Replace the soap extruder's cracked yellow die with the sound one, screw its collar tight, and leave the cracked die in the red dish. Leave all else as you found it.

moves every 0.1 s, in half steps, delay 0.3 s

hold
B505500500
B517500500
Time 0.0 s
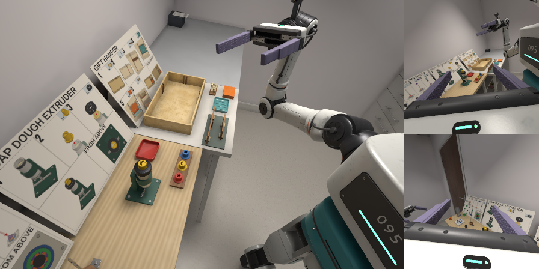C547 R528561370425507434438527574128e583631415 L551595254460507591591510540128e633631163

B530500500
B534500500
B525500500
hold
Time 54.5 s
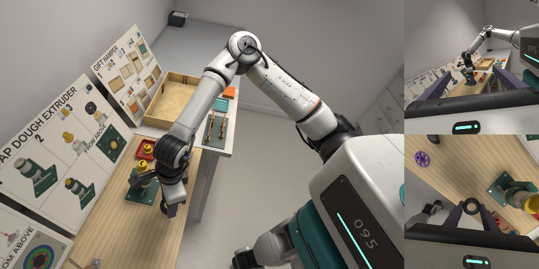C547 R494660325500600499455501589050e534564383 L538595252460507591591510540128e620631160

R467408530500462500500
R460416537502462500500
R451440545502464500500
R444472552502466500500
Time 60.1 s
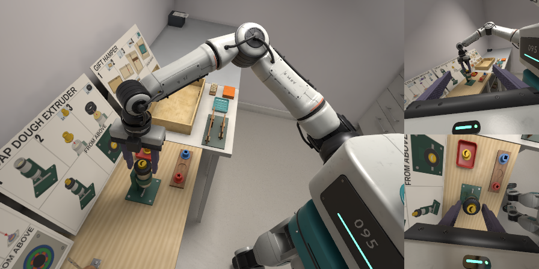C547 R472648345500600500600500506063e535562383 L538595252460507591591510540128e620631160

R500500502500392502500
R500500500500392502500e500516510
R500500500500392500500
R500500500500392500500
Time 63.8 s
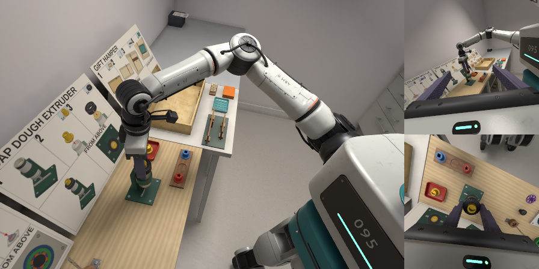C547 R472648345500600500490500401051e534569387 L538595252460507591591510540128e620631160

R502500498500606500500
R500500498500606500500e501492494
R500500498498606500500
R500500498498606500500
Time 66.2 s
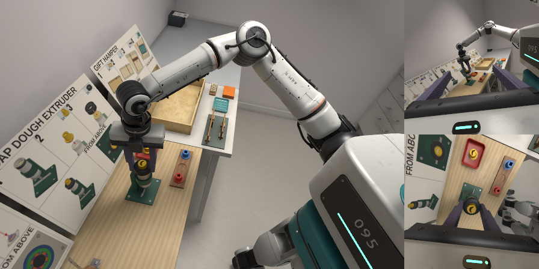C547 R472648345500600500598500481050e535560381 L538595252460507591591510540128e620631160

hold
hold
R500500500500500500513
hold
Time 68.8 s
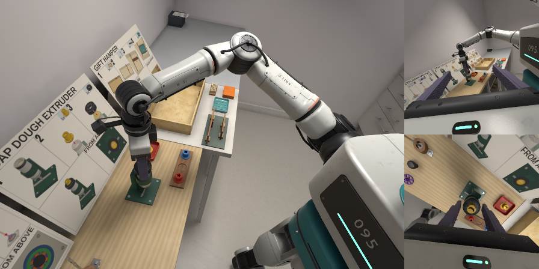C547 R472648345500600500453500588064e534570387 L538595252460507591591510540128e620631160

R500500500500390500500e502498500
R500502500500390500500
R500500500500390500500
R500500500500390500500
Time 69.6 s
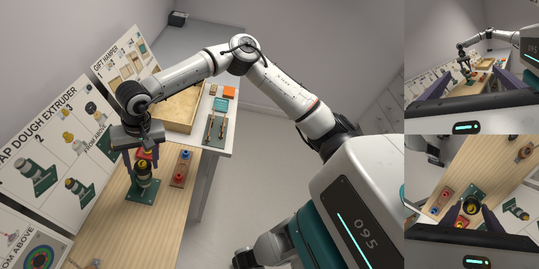C547 R472648345500600500416500446064e534570387 L538595252460507591591510540128e620631160

R500500500500394500500
R500498500500414500500
R500500500500440500500
R500500500500468500500
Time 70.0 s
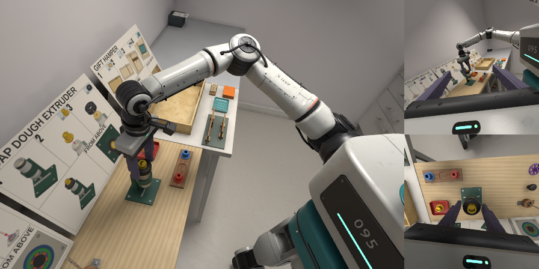C547 R472648345500600500483500402064e534570387 L538595252460507591591510540128e620631160

hold
R500500500
R500500500500500500460
R500502500500500500460
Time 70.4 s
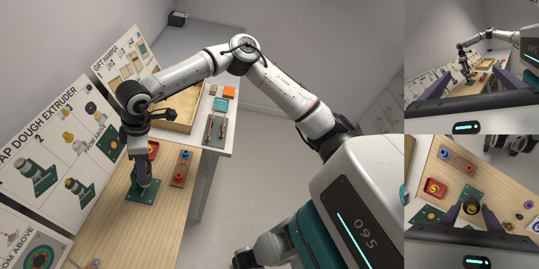C547 R472648345500600500521500402063e534570387 L538595252460507591591510540128e620631160

R500500500500500500460
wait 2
R500500500
R500500500500500500460
R500500500500500500490
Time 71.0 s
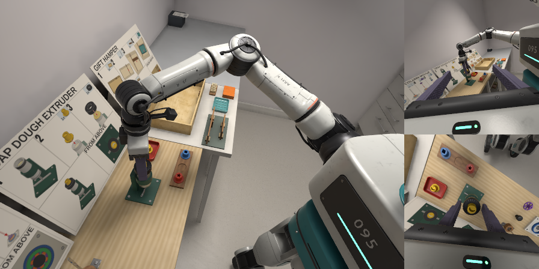C547 R472648345500600500521500402056e534570387 L538595252460507591591510540128e620631160

R500500500500508500490
R500500500500544500490
R500500500500584500500
R500500500500602500500e501490496
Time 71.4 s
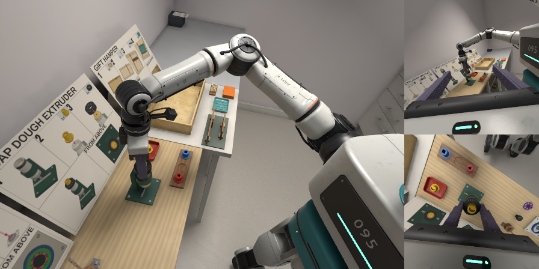C547 R472648345500600500519500402050e534570387 L538595252460507591591510540128e620631160

R500502500500606500500
R500502500500606500500
R500502500500606500500e499490492
R500502500500606498500
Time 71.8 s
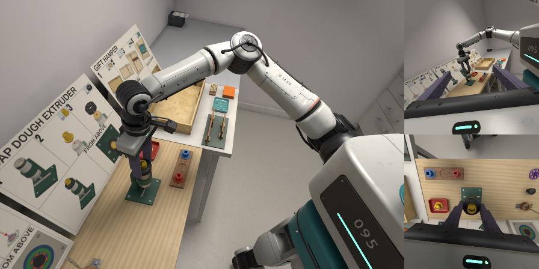C547 R472648345500600500451500413050e534568386 L538595252460507591591510540128e620631160

R500502500500606498500
R500502500500606500500
R500502498500606500500e500488490
R500502498500606498500
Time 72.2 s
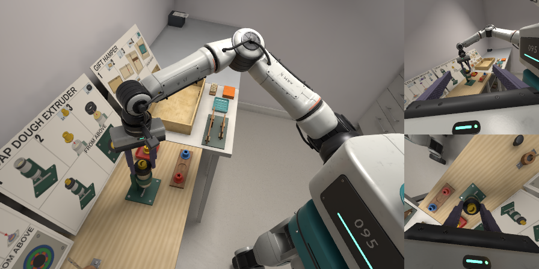C547 R472648345500600500403500474050e535565385 L538595252460507591591510540128e620631160

R500502498500606498500
R500502498500608500500
R500502498500608500500e501494496
R500502498498606500500e500502502
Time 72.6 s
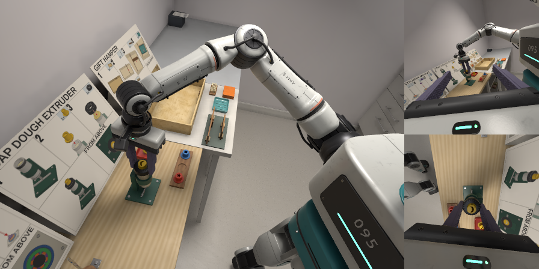C547 R472648345500600500414500551050e535561382 L538595252460507591591510540128e620631160

R500502498498606500500e501502504
R500500498500606500500e498502502
R500500498498606500500
R500500498498606500500e500502502
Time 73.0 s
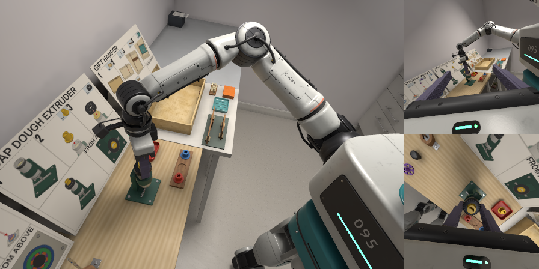C547 R472648345500600500478500597050e535560381 L538595252460507591591510540128e620631160

R500500498498606500500e498506502
R500500500498606500500e499506504
R500500500498606500500
R500500500498606500500e498502502
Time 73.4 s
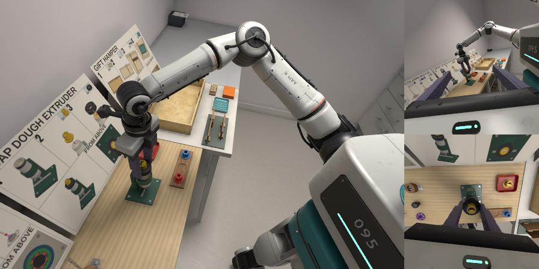C547 R472648345500600500554500584050e535560381 L538595252460507591591510540128e620631160

R500500500500606500500
R500500500500606500500e498504502
R500502500500606500500
R500502500500606500500e501494494
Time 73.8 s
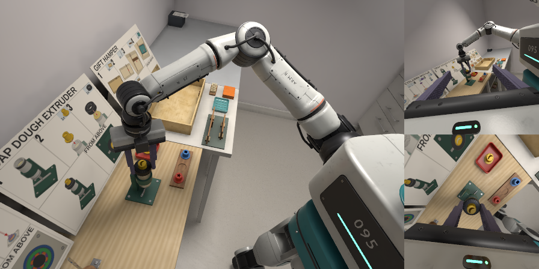C547 R472648345500600500598500520050e535560381 L538595252460507591591510540128e620631160

R500502500500600500500
R500500500500562500500
R500500500500522500500
hold
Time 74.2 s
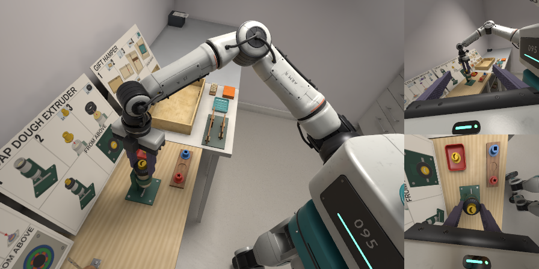C547 R472648345500600500584500445050e536558380 L538595252460507591591510540128e620631160

hold
R500500500500500500513
hold
hold
hold
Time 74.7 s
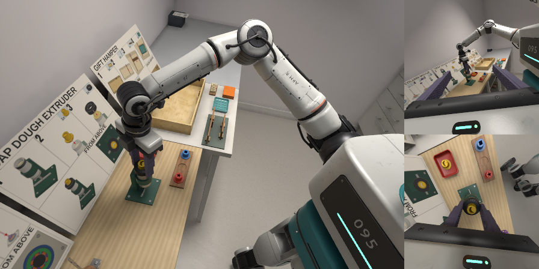C547 R472648345500600500578500437050e536558379 L538595252460507591591510540128e620631160

R500500500500492500500
R500500500500454500500
R500502500500414500500
R500502500500394500500e495522519
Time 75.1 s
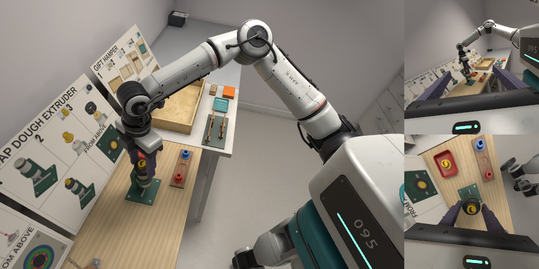C547 R472648345500600500579500439063e536558379 L538595252460507591591510540128e620631160

R500500500500390500500
R500500500500390500500
R500500500500390500500
R500500500500390500500e498522514
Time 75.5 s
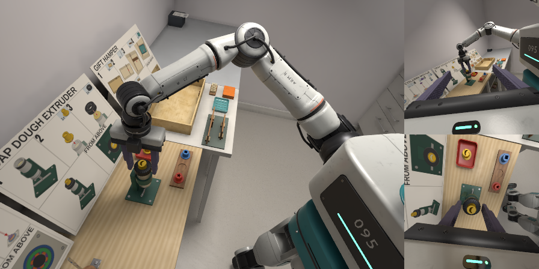C547 R472649345500600500600500507063e535562382 L538595252460507591591510540128e620631160

R498500500500390502500
R498500500500390502500
R500498500500390500500
R500500500500390500500e498518511
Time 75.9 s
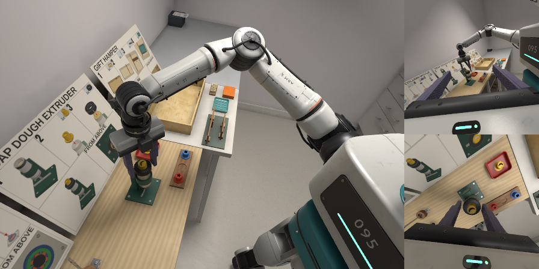C547 R472649345500600500562500578063e535565385 L538595252460507591591510540128e620631160

R500500500500390500500
R500502500500390500500
R500500500500390500500
R502500500500390500500
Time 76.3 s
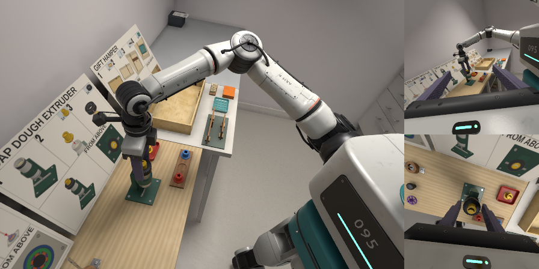C547 R472649345500600500484500599063e534568387 L538595252460507591591510540128e620631160

R500500500500390500500
R500500500500390500500
R500500500500390500500e500498498
R500500500500390500500
